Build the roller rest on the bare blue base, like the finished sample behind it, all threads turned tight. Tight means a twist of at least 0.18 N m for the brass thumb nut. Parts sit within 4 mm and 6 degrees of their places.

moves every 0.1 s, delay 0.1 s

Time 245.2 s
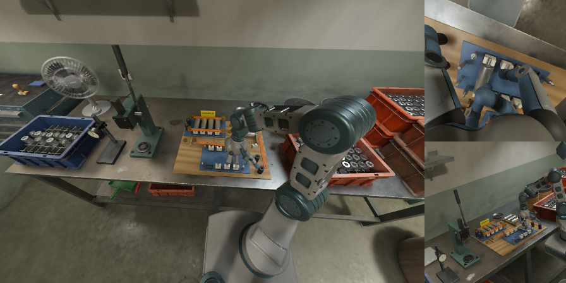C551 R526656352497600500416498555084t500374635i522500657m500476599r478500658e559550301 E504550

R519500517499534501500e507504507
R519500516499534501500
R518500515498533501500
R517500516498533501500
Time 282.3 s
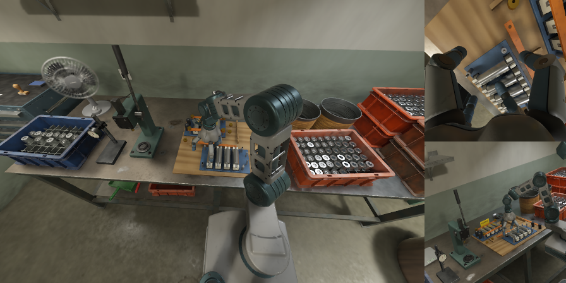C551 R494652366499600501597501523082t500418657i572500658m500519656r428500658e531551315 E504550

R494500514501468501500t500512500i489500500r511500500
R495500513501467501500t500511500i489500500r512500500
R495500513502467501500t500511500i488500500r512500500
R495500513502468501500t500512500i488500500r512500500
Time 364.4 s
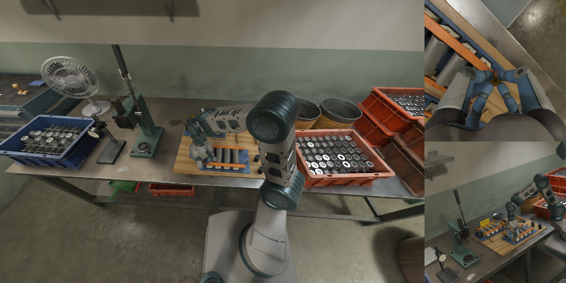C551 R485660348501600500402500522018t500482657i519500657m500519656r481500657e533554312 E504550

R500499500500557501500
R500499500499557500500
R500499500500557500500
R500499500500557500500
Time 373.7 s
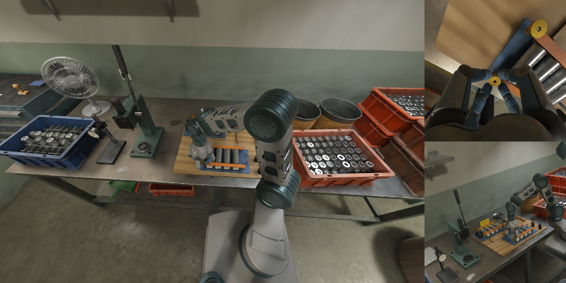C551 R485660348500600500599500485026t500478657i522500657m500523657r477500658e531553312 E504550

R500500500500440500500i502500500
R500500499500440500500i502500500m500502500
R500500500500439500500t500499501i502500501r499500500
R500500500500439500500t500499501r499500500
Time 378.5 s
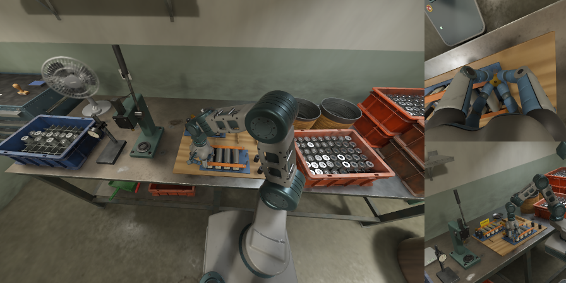C551 R485661348500600500488500599018t500482656i519500657m500519657r482500657e532555312 E504550

R500499501500561500500
R500499501500561500500
R500499501500561500500
R500499501500561500500
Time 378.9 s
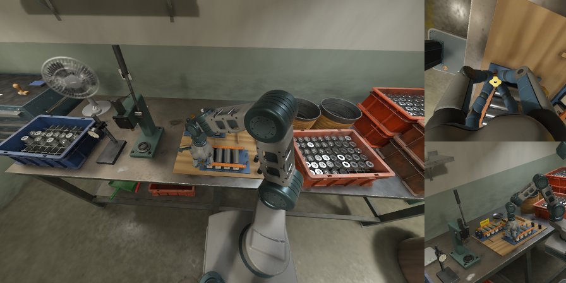C551 R485661348500600500570500571018t500482656i519500656m500519657r482500657e532554313 E504550

R500499501500561500500
R501499501501561500500e502500499
R501499500501560500500
R501499500500556500500
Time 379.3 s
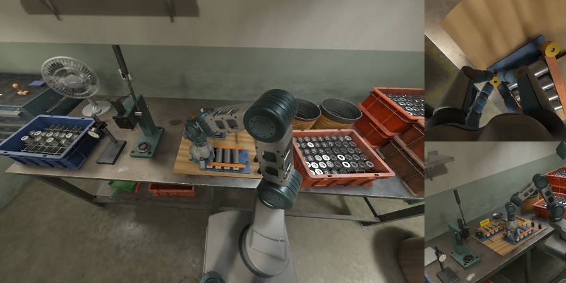C551 R485661348500600500600500501018t500482656i519500656m500519657r482500657e532554312 E504550

R501499500500536500500
R501499500500514500500
Rt500511495i483500491m500482490r518500491
Rt500512494i481500490m500480489r520500489
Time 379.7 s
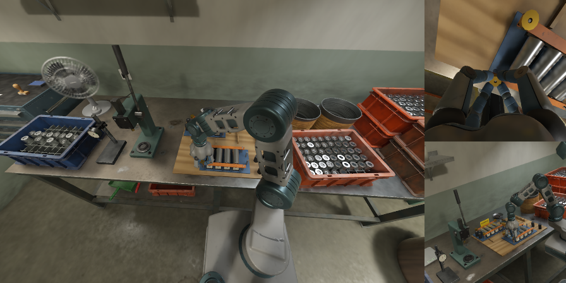C551 R485661348500600500591500459018t500482657i519500656m500519657r481500657e531553312 E504550

Rt500510495i485500492m500484491r516500491
R500499500500499500500t500503499i495500498m500494498r506500498
R500499500500498500500t500499500i501500500m500501500r499500500
R500499500500497500500t500497500i503500500m500503500r497500500
R501499500500493500500t500496500i504500500m500504500r496500500
R501500500500473500500
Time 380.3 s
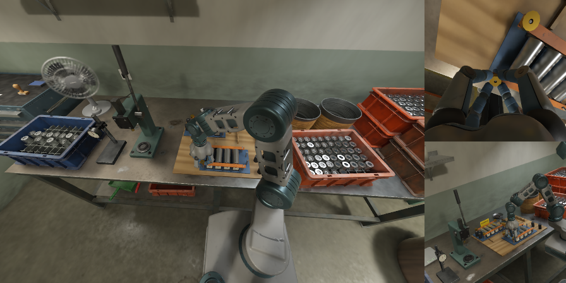C551 R485661348500600500592500461022t500480657i521500657m500521658r479500657e531554312 E504550

R500500500500452500500t500498500i502500500m500502500
R499500500500442500500t500498500i501500500m500502500r498500500
R500500499500440500500i501500500
R501500499500439500500i502500500r498500500
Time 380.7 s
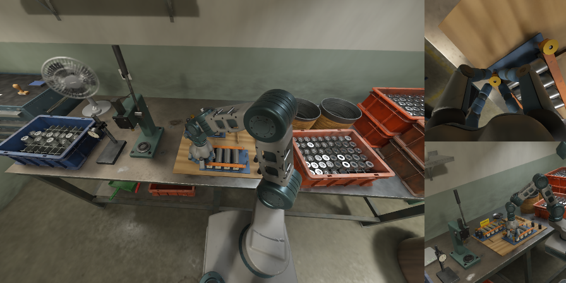C551 R485661348500600500598500519028t500477657i523500657m500524657r476500657e531554312 E504550

R501500500500439500500t500499500
R500500500500439500500i501500501
R499500500500439500500
R499500500500440500500
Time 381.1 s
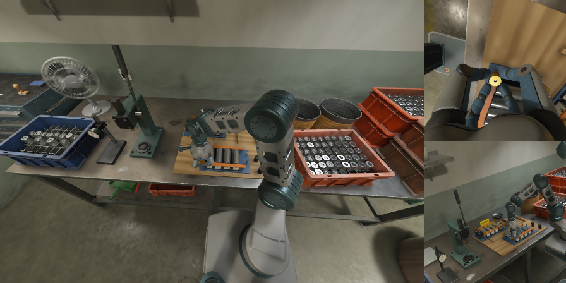C551 R485661348500600500536500593031t500475657i525500657m500525657r475500657e532554312 E504550

R500500501500440500500e503503500
R500499500500440500500
R501499500500439500500
R500500500500439500500
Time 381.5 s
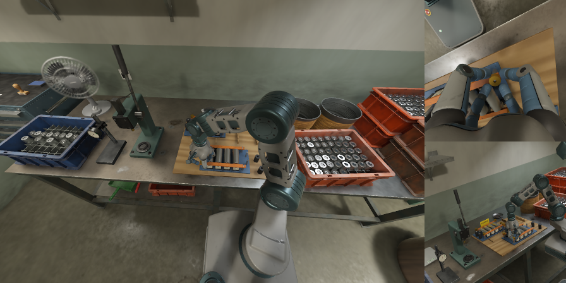C551 R485660348500600500451500587031t500475657i525500658m500525657r475500657e533555312 E504550

R500501500500439499500
R500500500500440499500
R500500500500440500500
R500500500500440500500
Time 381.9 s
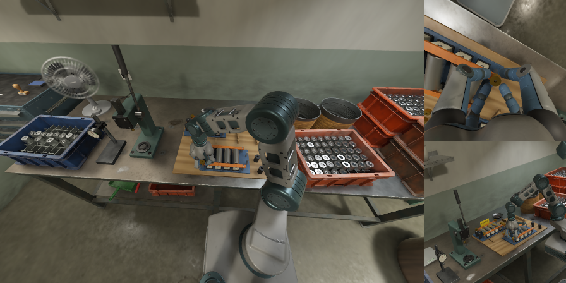C551 R485661348500600500404500527031t500475657i525500658m500525657r475500657e533555312 E504550

R500500500500439500500
R500500500500439500500
R500500500500440500500
R500499500501440500500
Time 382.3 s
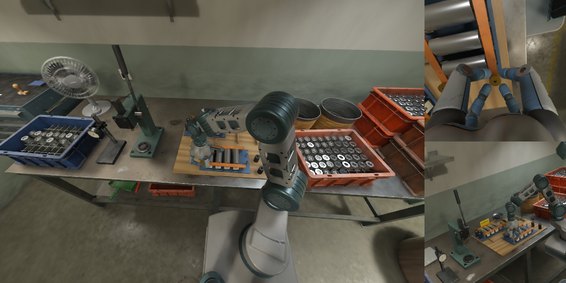C551 R485661348500600500419500442031t500475657i525500658m500525657r475500657e533555312 E504550

R500499500501439500500
R500500500500439500500e504504499
R500500500500440500500
R501500499500440500500
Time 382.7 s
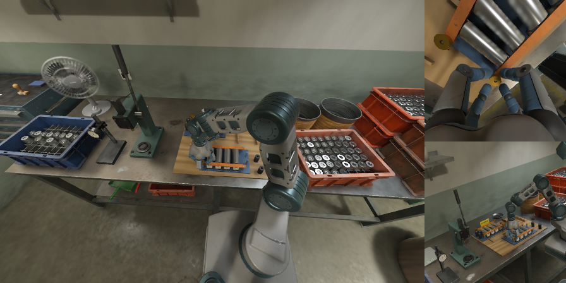C551 R485661348500600500506500400031t500475657i525500658m500525657r475500657e534556312 E504550

R500500499500443500500
R500500500500464500500
R501500500500487500500
R500500500
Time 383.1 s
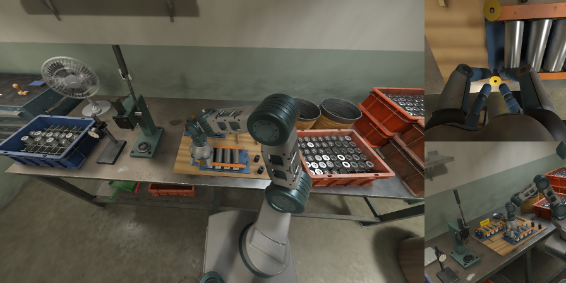C551 R485661348500600500564500423031t500475657i525500658m500525657r475500657e534556312 E504550

hold
Rt500504501i494500500m500495500r505500500
R500500500500502500500
R500500500500507500500t500504500m500495500r505500500
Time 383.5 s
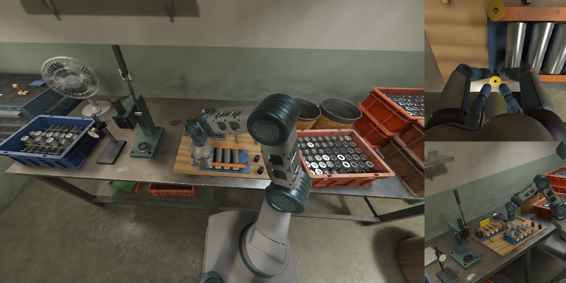C551 R485661348500600500565500424028t500477658i523500658m500523658r476500658e534556312 E504550

R500500500500527500500t500506500i499500500m500495500r505500500
R500500500500548500500t500506500i499500499m500500499r501500500
R500500500500558500500t500503499i494500497m500495498r504500498
R501500500500560500500t500507495i484500493m500486493r512500494
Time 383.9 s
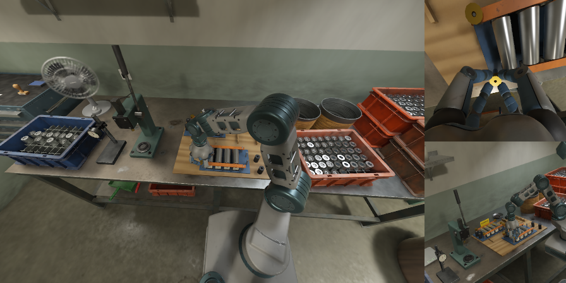C551 R485661348500600500522500402021t500481659i521500658m500521658r480500658e534556312 E504550

R501500500500561500500t500512492i477500488m500478488r520500489
R500500500500561500500t500514492i476500487m500477487r522500488
R500499500500561500500
R500499500500561500500m500478488
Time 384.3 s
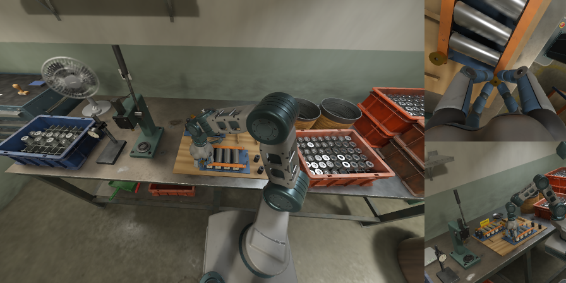C551 R485661348500600500438500422018t500482657i519500657m500519657r481500657e533555312 E504550

R500499500500561500500e501503500
R500499500500561500500
R500499500500561500500
R500499500500561500500
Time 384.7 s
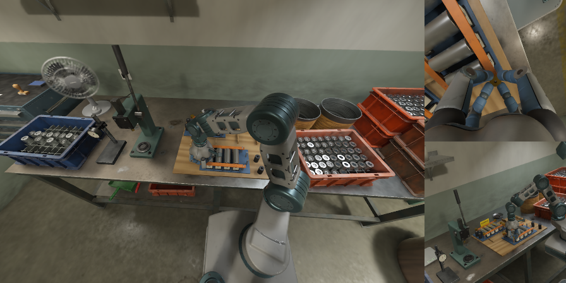C551 R485661348500600500400500500018t500482657i519500657m500519657r482500657e533556312 E504550

R500499500500561500500
R500499500500560500500
R500499500500560500500
R500499500500561501500
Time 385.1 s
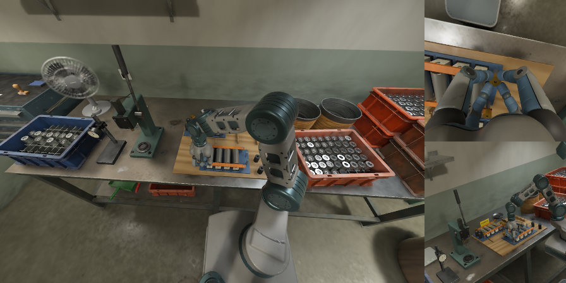C551 R485661348501600500429500570018t500482657i519500657m500519657r482500657e533555312 E504550

R500499500500561501500
R500499500500561500500
R500499500500561500500
R500499500500561500500
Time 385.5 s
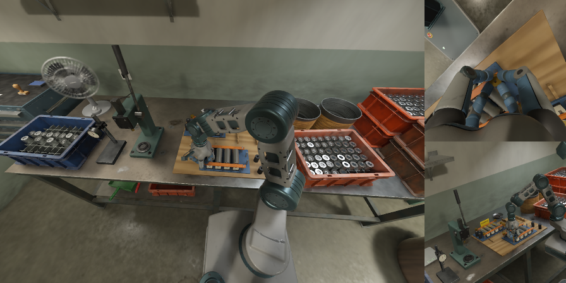C551 R485661348500600500510500599018t500482657i519500657m500519657r482500657e532554312 E504550

R500499501500561500500
R500499501500561500500
R500499500500561500500e502501500
R500499500500560500500
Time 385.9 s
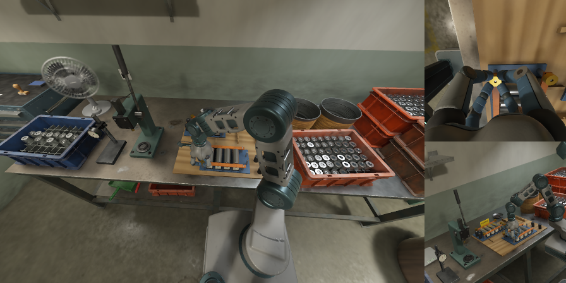C551 R485661348500600500590500544018t500482657i519500657m500519657r481500657e532554312 E504550

R500499500500560501500
R500499500500557500500
R500499500500536500500i478501488r521501488
R500499500500514500500
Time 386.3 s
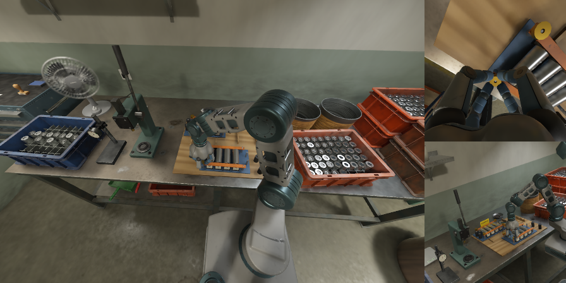C551 R485661348500600500593500464018t500482657i519500657m500519657r482500657e531554312 E504550

hold
hold
R501498500500498500500t500509495i483501491m500483491r516501491
R501498500500497500500t500503499i494500498m500494498r506500498
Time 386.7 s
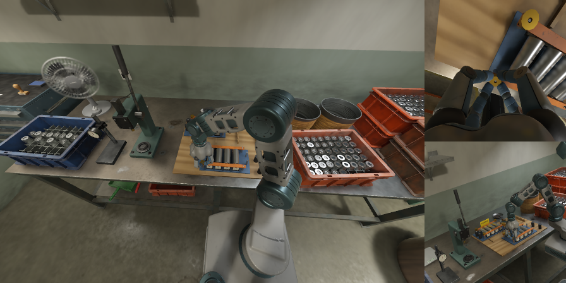C551 R485661348500600500591500459018t500482657i519500657m500519657r482500657e531554312 E504550

R501498500500497500500t500499500i501500500m500501500r499500500
R501498500500493500500t500497500i503500500m500503500r497500500
R501499500500474500500t500496499i504500499m500504499r496500499
R500500500500452500500
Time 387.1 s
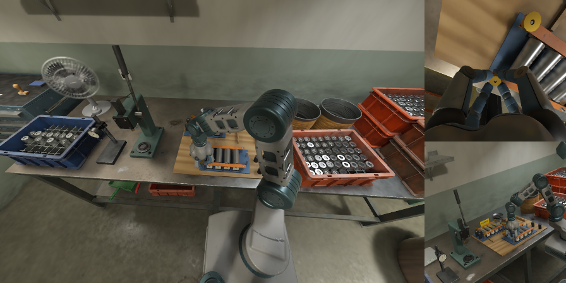C551 R485661348500600500595500469023t500479657i521500658m500521657r479500657e532554312 E504550

R500500500500442500500t500498500
R500500500500440500500i502500500m500502500r498500500
R500500500500439500500t500499501r498500501
R500500500500439500500t500499501i502500501m500501501
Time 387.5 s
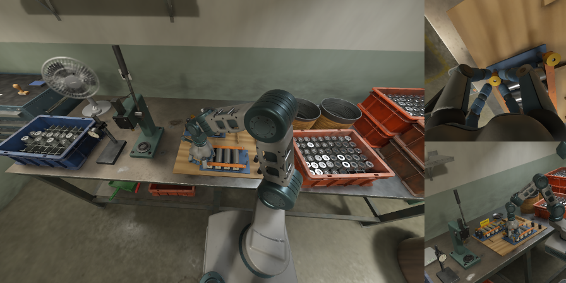C551 R485661348500600500587500550029t500476657i524500657m500524657r476500657e532554312 E504550

R500500500500439500500t500499501m500501501
R500500500500439500500t500499500
R500500500500440500500
R500500500500440500500e503504500
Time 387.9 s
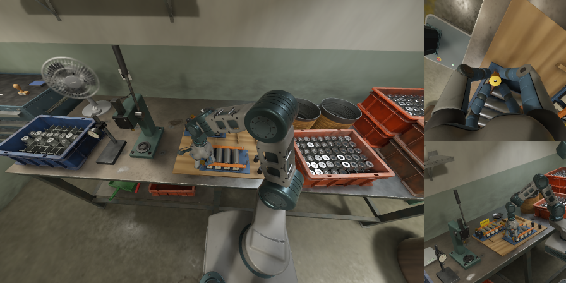C551 R485661348500600500515500599031t500475657i525500658m500525658r475500657e532554312 E504550

R500500500500439500500
R501500500500439500500
R500500500500439500500
R500500500500440499500
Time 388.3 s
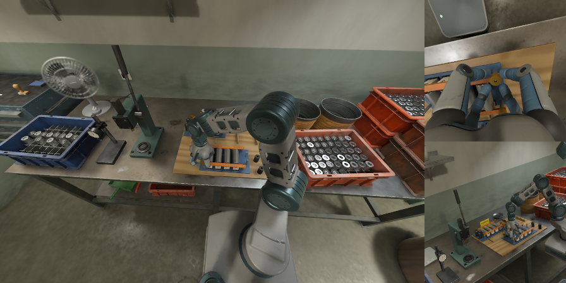C551 R485661348500600500432500573032t500475657i525500658m500525658r475500657e533555312 E504550

R500500500500440499500
R500500500500439500500
R500500500500439500500
R500499500500440500500
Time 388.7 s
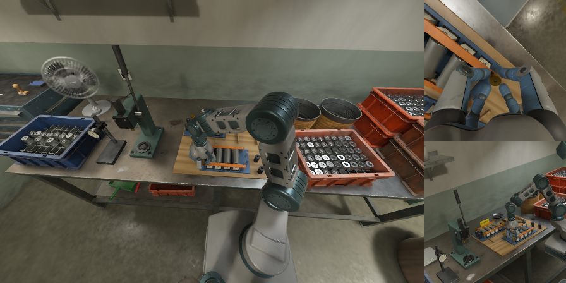C551 R485661348500600500400500493032t500475657i525500658m500525658r475500657e533555312 E504550

R500500499500440500500
R500500500500439500500
R500500500501439500500
R500500500501439500500
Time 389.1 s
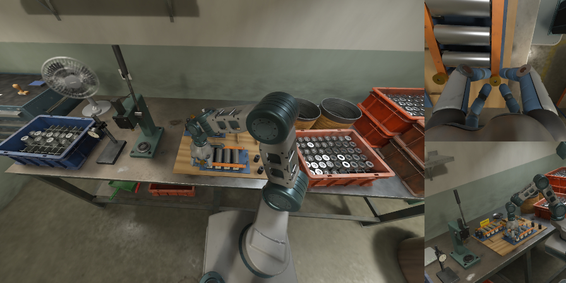C551 R485661348500600500443500418032t500475657i525500658m500525658r475500657e533555312 E504550

R500500500500440500500
R500500500500440500500e502504500
R500500500500439500500
R501500499500443500500
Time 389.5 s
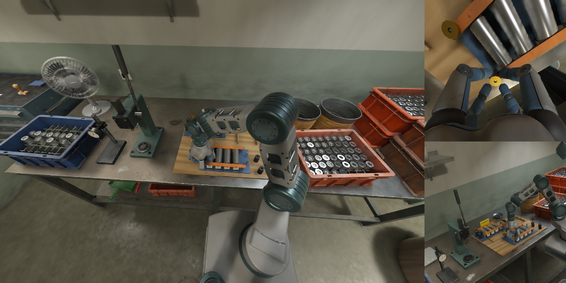C551 R485661348500600500517500401032t500475657i525500658m500525658r475500657e534556312 E504550

R500500500500464500500
hold
hold
hold
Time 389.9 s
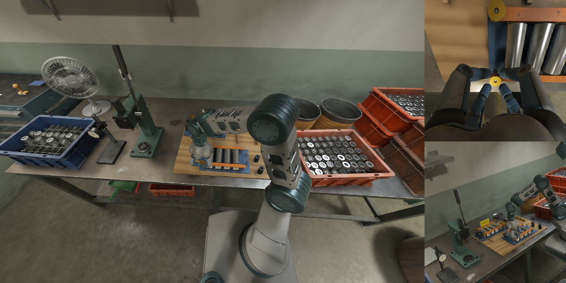C551 R485661348500600500566500425032t500475657i525500658m500525658r475500657e534556312 E504550

R500500500500502500500t500504500i494500500m500495500r505500500
R500501500500507500500
R500501500500526500500t500504500m500495500r505500500
R500500500500547500500t500504500i494500500m500495500r505500500
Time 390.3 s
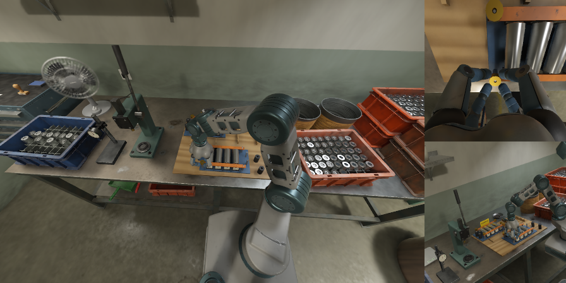C551 R485661348500600500562500422026t500477657i522500658m500522658r478500657e534556312 E504550

R500499500500557500500t500504500i499500499m500494500r505500500
R501500497500559500500t500504501m500498499r500500499
R502501492499559499500t500505500r499500499
R500501488498559499500t500505500i498500499
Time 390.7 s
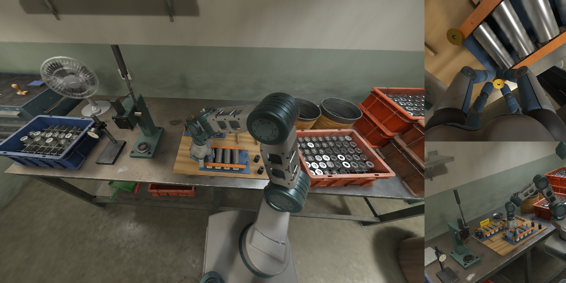C551 R485661350499600502480502402033t500482658i521500658m500534662r481500657e533556311 E504550

R497500493499560500500t500506499m500489496r499500500
R499500499499560500500t500504498i496500499m500492497r505500499e501502500
R499500499499560501500t500511494i487500493m500485493r513500494
R499500499500560501500t500516490i478500488m500477488r520500489
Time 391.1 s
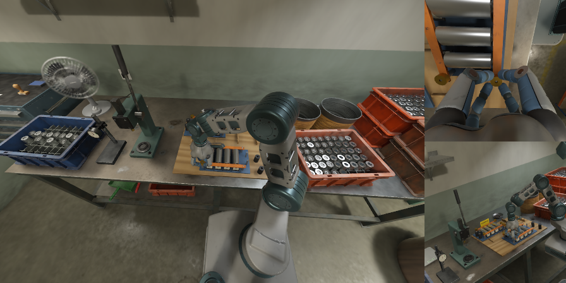C551 R485661348500600500418501442021t500483659i521500658m500523659r479500657e533556312 E504550

R500501497499559500500t500518490i474500486m500475487r520500489
R499501493498559500500
R498500490498559500500r506500497
R497500491498560500500m500484491
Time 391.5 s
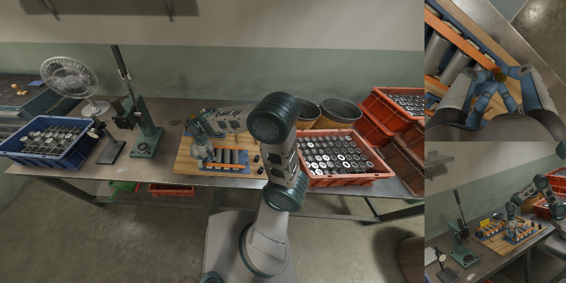C551 R485661349500600501403499525009t500486657i530500661m500514655r497500648e533555311 E504550

R495501492498559501500
R493500494499558501500
R491500495500558501500
R490500497500558501500
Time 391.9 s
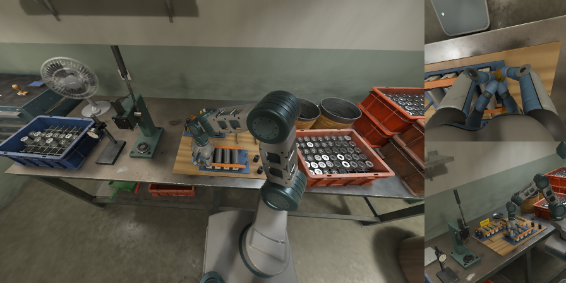C551 R487661348501600500468500595009t500486657i530500661m500514655r497500649e532554312 E504550

R489500499500558502500
R489500502500558502500e498502502
R490500504501559502500e499503502
R491500506502556502500
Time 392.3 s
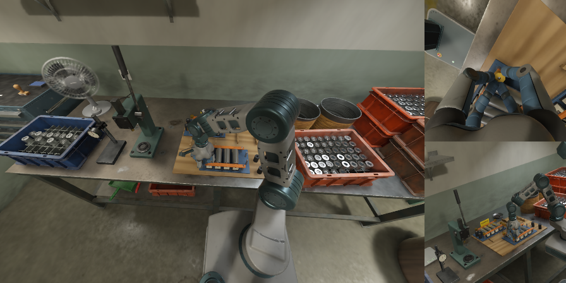C550 R487661347502600499551500586010t500486657i530500661m500514655r497500649e532554312 E504550

R492500508502538502500
R493500509501519502500
R495500510501508502500
hold
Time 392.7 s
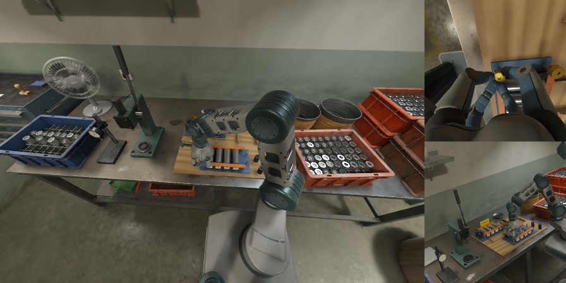C550 R486661346502600498584499554010t500486657i530500661m500515655r497500649e532554313 E504550

hold
R495498511t500511494i474500488m500487493r502500498
R496497511t500504498i491500497m500496498r501500500
R496496511t500499500i501500500m500501500r499500500
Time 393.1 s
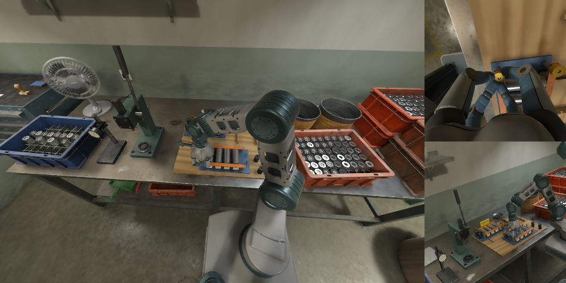C550 R486661346502600498584500554010t500486657i530500660m500515655r497500649e532554313 E504550

R496497509t500497500i503500500m500503500r497500501
Rt500496499i505500499m500505500r495500500
Rt500492499i502500498m500510501r488500504
Rt500491499i496500498m500512502r485500506
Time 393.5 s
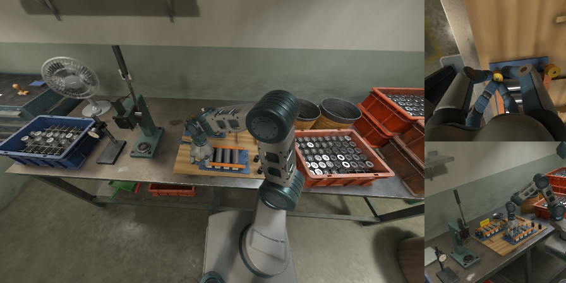C551 R485660348500600500585500553017t500481657i532500660m500517655r494500649e533554312 E504550

R500500500t500493500i493500498m500508502r486500506
Rt500498501m500502502r485500507
Rt500501501i496500499m500499501r492500504
R500500500500497500500m500498500r496500502
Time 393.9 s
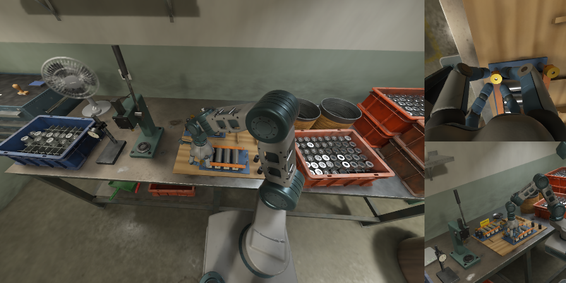C551 R485660348500600500585500553035t500473657i527500658m500527657r477500656e533554312 E504550

R500501500500482500500
R500503500500467500500
R500502500500460500500
R500501500500462500500
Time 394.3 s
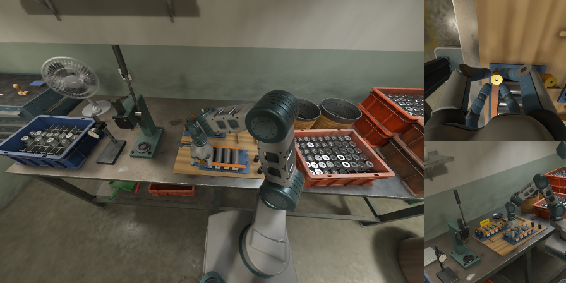C551 R485661348500600500569500572032t500474658i526500658m500526657r475500657e532554312 E504550

R500500500500476500500
R500500500500491500500
hold
R500500500500500500500
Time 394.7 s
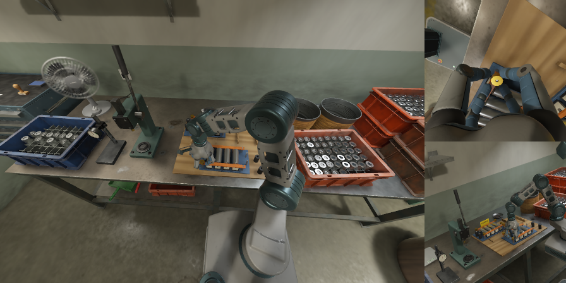C551 R485661348500600500538500592032t500474658i526500658m500526657r475500657e532554312 E504550

Rt500505500i494500500m500495500r505500500
R500501500
R500502500t500505500i494500500r505500500
Rt500505500i499500500m500501500r505500500
Rt500505500i500500499r505500500
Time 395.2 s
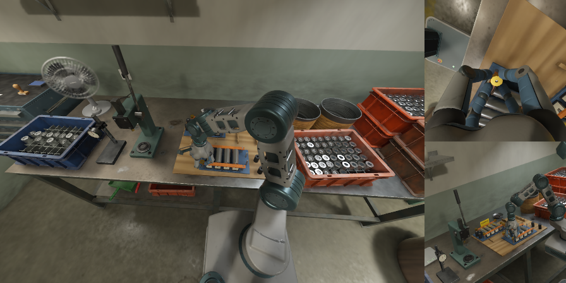C551 R485661348500600500538500592025t500479658i522500658m500523658r480500657e532555312 E504550

Rt500505500r505500500
Rt500501499i495500498m500497499r501500499
R500501500500501500500t500507495i484500493m500487494r511500494
R500501501500507500500t500514492i474500487m500477489r521500488
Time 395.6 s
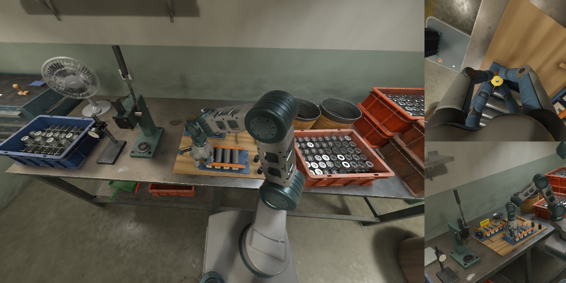C551 R485661348500600500539500592021t500483657i522500658m500523657r482500657e532555312 E504550

R500500501500514500500t500518489i469500482m500472484r527500483
R500500502500518500500
R500500502500519500500t500516491
R500499502501519500500i470500483
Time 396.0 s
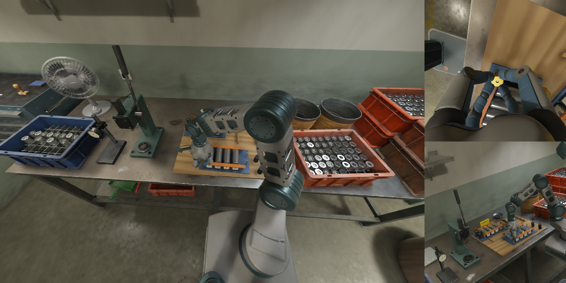C550 R485661348500600500558500581018t500485656i522500658m500522657r484500656e532555313 E504550

R501499502501518500500r525500485
R501499503500515501500
R501499503500511501500
R501499503500506500500
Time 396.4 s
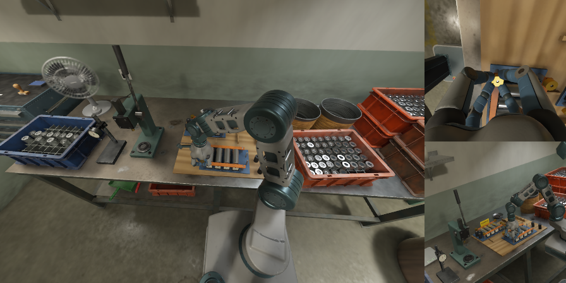C551 R485661348500600500573500568018t500485656i522500658m500522657r485500656e532554313 E504550

hold
hold
R501498504500501500500t500511494i477500488m501478489r518500490
R501498504500500500500t500504498i492500497m500492497r506500497
